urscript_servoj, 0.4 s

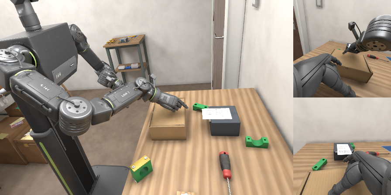R joints 60 24 -84 89 14 -58 124, 607 6 104, 28 55 -79, 89 -46 0, 58, tips 13 -9 104, 13 86 105, 5 36 62, -8 34 55, -18 33 50. L joints 9 30 -55 130 -20 -68 114, 414 11 120, 38 -67 -64, -87 -49 0, 53, tips 13 5 105, 13 -84 105, 5 -37 62, -8 -34 56, -18 -33 50. Torso joints 822. Base. Camera 673 -723 589, -23 83 -50, 97 17 -16
servoj([1.0387, 0.4123, -1.4716, 1.5552, 0.2504, -1.0089, 2.1564]) # right
rq_move(72) # right
set_thumb([0.013, -0.009, 0.104]) # right
set_index([0.013, 0.086, 0.105]) # right
set_middle([0.005, 0.036, 0.062]) # right
set_ring([-0.008, 0.034, 0.055]) # right
set_little([-0.018, 0.033, 0.050]) # right
servoj([0.1515, 0.5214, -0.9666, 2.2714, -0.3444, -1.1884, 1.9969]) # left
rq_move(89) # left
set_thumb([0.013, 0.005, 0.105]) # left
set_index([0.013, -0.084, 0.105]) # left
set_middle([0.005, -0.037, 0.062]) # left
set_ring([-0.008, -0.034, 0.056]) # left
set_little([-0.018, -0.033, 0.050]) # left
set_torso([0.822])
set_base([0.000, 0.000, 0.0000])

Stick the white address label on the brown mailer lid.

servoj([1.1045, 0.4214, -1.5585, 1.4662, 0.0613, -0.9159, 2.0272]) # right
set_index([0.013, 0.088, 0.105]) # right
set_middle([0.005, 0.037, 0.062]) # right
set_ring([-0.008, 0.034, 0.054]) # right
servoj([0.5208, 0.6909, -0.9668, 2.0743, 0.3127, -0.9708, 1.6463]) # left
rq_move(87) # left
set_thumb([0.013, 0.006, 0.104]) # left
set_index([0.012, -0.083, 0.105]) # left
set_middle([0.005, -0.036, 0.062]) # left
set_little([-0.017, -0.033, 0.050]) # left
set_base([0.000, 0.000, 0.0001])
